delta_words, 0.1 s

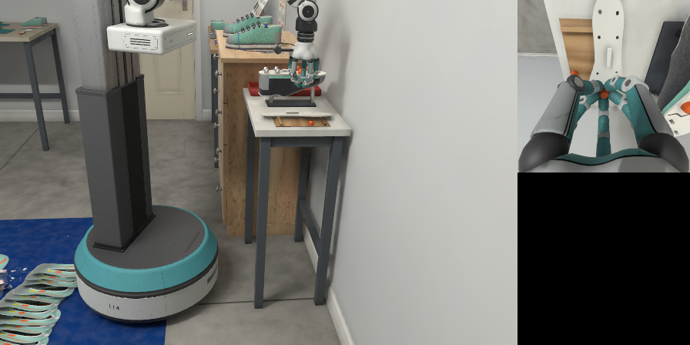R 172 425 1653, 0 100 0, 72 0 69, 14, tips 0 -15 145, 15 -5 145, 9 12 145, -9 12 145, -14 -4 145. Camera 1379, 1 43 90, 100 -3 0

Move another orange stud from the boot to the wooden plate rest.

R left 16 down 35 near 47 ccw 2 close 14t500508496i488505493m493490493r508489492l512503493
